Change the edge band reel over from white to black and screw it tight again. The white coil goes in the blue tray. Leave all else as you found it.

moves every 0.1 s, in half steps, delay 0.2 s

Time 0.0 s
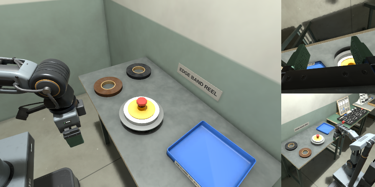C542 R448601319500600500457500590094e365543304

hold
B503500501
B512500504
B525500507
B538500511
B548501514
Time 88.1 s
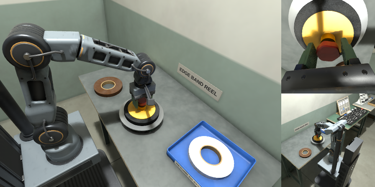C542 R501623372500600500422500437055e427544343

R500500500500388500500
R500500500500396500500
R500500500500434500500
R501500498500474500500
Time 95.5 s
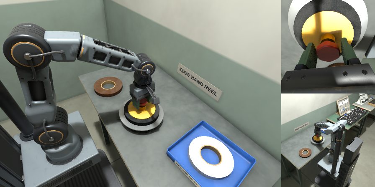C542 R501623372500600499436499423055e427544343

R501500498500398500500
R500500500501432498500
hold
R500498500500496500500
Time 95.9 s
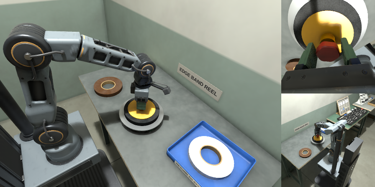C542 R501623372500600500509500400055e427544343

R501500498500500500460
R500500500500500500460
R500500500500500500460
hold
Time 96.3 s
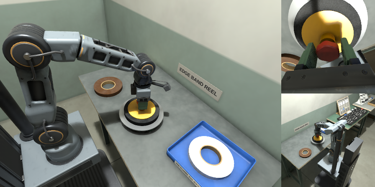C542 R501623371500600500511500401055e427544343

R500500500500500500460
R500500500500502500490
R500500500500508500490
R500500500500544500490
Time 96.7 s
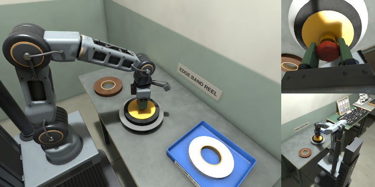C542 R501623372500600500511500401045e427544343

R500500500500586500500
R500500500500608500500
R500500500500610500500
R500500500500610500500
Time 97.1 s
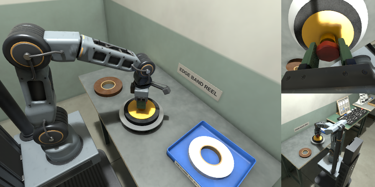C542 R501623372500600500470500404045e427544343

R500500500500612500500
R500500500500612500500
R500500500500612500500
R500500500500612500500
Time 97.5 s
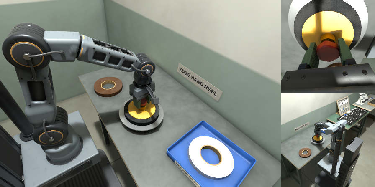C542 R501623372500600500411500454045e427544343

R500500500500612500500
R500500500500612500500
R500500500500614500500
R500500500500614500500
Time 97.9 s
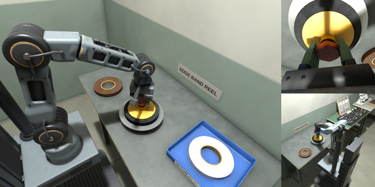C542 R501623372500600500409500542045e427544343

R501500498500610500500
R501500498500612500500
R501500498500612500500
R501500498500612500500
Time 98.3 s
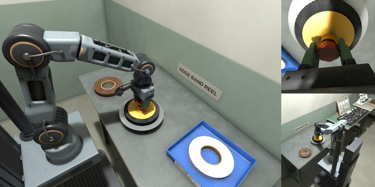C542 R500623372500600500468500595045e427544343

R501500498500612500500
R501500498500612500500
R501500498500612500500
R501500498500612500500
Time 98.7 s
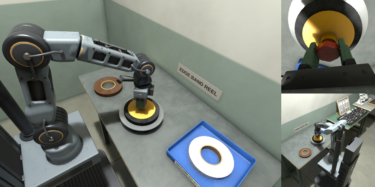C542 R500624372500600500546500589045e427544343

R501500498500612500500
R501500498500612500500
R501500498500610500500
R501500498500612500500
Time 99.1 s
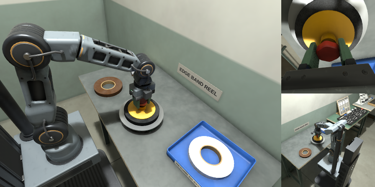C542 R501624372500600500593500538045e427544343

R501500498500606500500
R501500498500568500500
hold
hold
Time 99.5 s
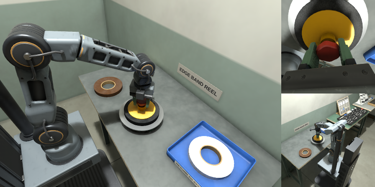C542 R501624372500600500593500464045e427544343

hold
R501500498500500500510
hold
hold
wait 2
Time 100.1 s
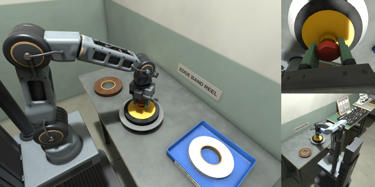C542 R501624372500600500591500459046e427544343

hold
R500500500500474500500
R500500500500432500500
R500500500500402500500
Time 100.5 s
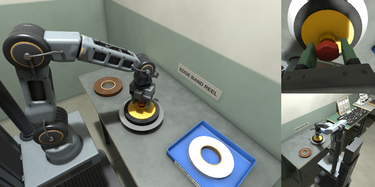C542 R501624371500600500594500465055e427544343

R500500500500390500500
R500500500500388500500
R500500500500388500500
R500500500500388500500
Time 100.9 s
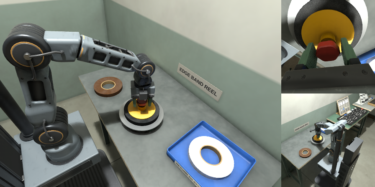C542 R501624371500600500596500529055e427544343

R500500500500388500500
R500500500499388502500
R500500500499390502500
R500500500500388500500
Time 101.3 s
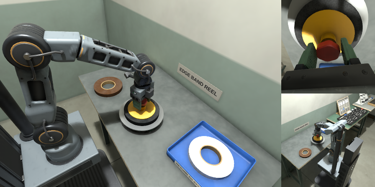C542 R501624371500600500546500589055e427544343

R500500500502388501500
R500500500500388500500
R500500500500388500500
R500500500500388500500
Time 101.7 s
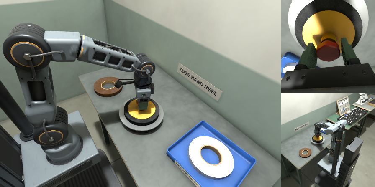C542 R501624372500600500467500595055e427544343

R500500500500390500500
R500500500500388500500
R500500500500388500500
R500500500500388500500
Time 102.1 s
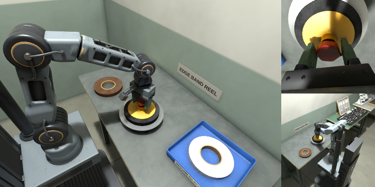C542 R501624372500600500406500533055e427544343

R500500500500388500500
R500500500500388500500
R500500500500388500500
R500500500500388500500
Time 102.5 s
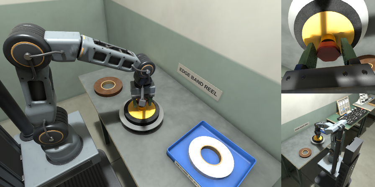C542 R501624372500600500411500454055e427544343

R500498500500390500500
R500500500500390500500
R500500500500388500500
R500500500500410500500
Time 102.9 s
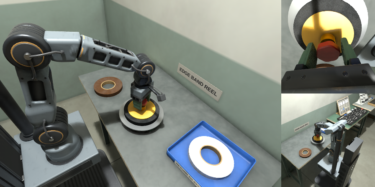C542 R501624372500600500461500408055e427544343

R500500500500456500500
hold
hold
R500500500502500501460
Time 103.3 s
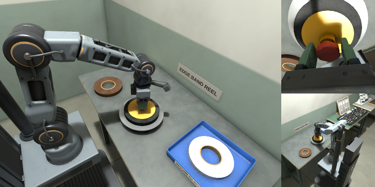C542 R501624372500600500511500401055e427544343

R500500500502500501460
R501500498500500500460
R500500500500500500460
R501500498500500500490
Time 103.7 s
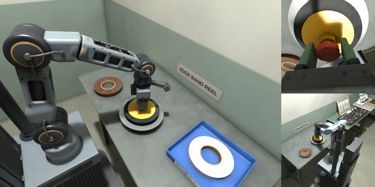C542 R501624372500600500511500401046e427544343

R501500498498500499490
R501500498500524500490
R501500498500568500500
R500500500500600500500
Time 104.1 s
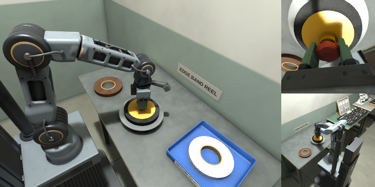C542 R501624372500600500510500400045e427544343

R500500500499612502500
R500500500499612502500
R500500500499610502500
R500500500499610502500
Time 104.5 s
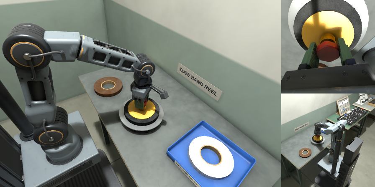C542 R501624372500600500443500418045e427544343

R500500500499612502500
R500500500499612502500
R500500500499612502500
R500500500499612502500
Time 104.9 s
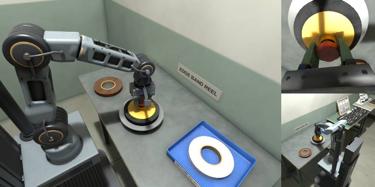C542 R501624372501600500401501483045e427544343

R501500498499612502500
R501500498499612502500
R501500498499614502500
R500500500501614503500
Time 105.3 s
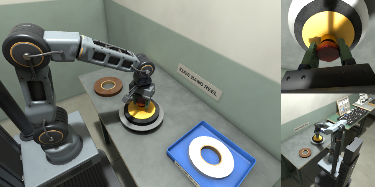C542 R501624372501600500426501567045e427544343

R500500500502612501500
R501500498500612500500
R501500498500612500500
R501500498500612500500
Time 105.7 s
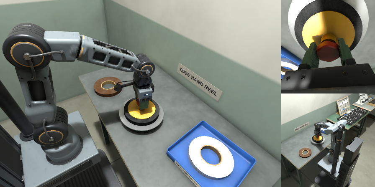C542 R500624372500600499487501599045e427544343

R501500498500612500500
R501500498500612500500
R501500498500612500500
R501500498500612500500
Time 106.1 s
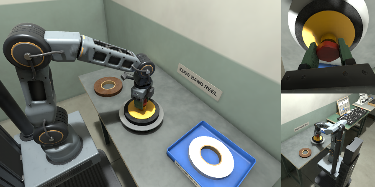C542 R500624372500600500570500571045e427544343

R501500498500612500500
R501500498500612500500
R501500498500612500500
R501500498500588500500
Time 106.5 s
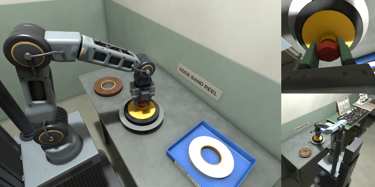C542 R501624372500600500600500499045e427544343

R501500498500544500500
R501500498500514500500
hold
hold
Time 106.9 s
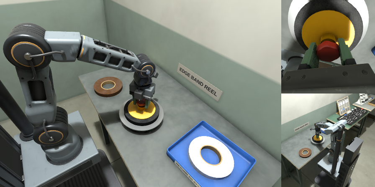C542 R501624372500600500592500460045e427544343

R501500498500498500510
hold
hold
hold
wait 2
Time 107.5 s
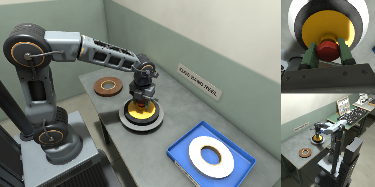C542 R501624372500600500591500459051e427544343

R500500500500476500500
R500500500500432500500
R500500500500400500500
R500500500500390500500
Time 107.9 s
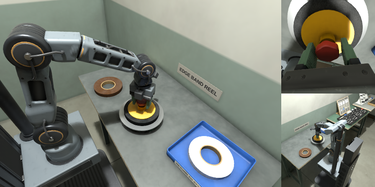C542 R501624371500600500596500471055e427544343

R500498500500388500500
R500498500500390500500
R500500500500388500500
R500500500500388500500
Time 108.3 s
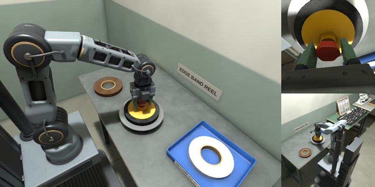C542 R501624371500600500588500547055e427544343

R500500500502388501500
R500500500502388501500
R500500500500388500500
R500500500500388500500
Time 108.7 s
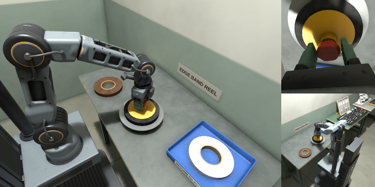C542 R501624371500600500517500599055e427544343

R500500500500390500500
R500500500500388500500
R500500500500388500500
R500500500500388500500
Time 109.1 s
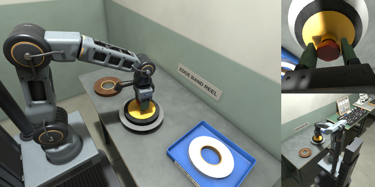C542 R501624371500600500449500586055e427544343

R500500500500390500500
R500500500500388500500
R500500500500388500500
R500500500500388500500
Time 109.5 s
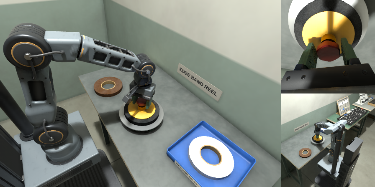C542 R501624372500600500401500513055e427544343

R500500500500388500500
R500500500500390500500
R500500500500388500500
R500500500502388501500
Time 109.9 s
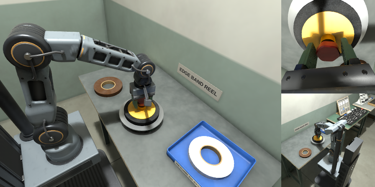C542 R501624372500600500422500437055e427544343

R500500500502390501500
R500500500500388500500
R500500500500412500500
R500500500500454500500
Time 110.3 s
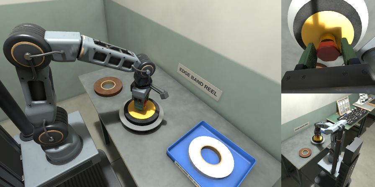C542 R501624372500600500491500400055e427544343

hold
hold
R500500500500502500460
R500500500500500500460
